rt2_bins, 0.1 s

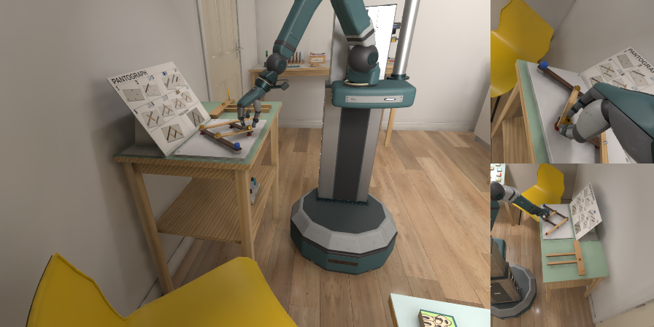R 376 -408 854, 4 -5 -100, 59 -81 6, 11, tips 16 28 125, 16 64 126, 7 44 71. Base. Camera 1284 -164 1174, -85 -25 -46, -25 97 -7

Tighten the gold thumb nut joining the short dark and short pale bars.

0 128 128 128 128 128 128 237 124 130 128 131 126 128 128 128 128 128 128 128
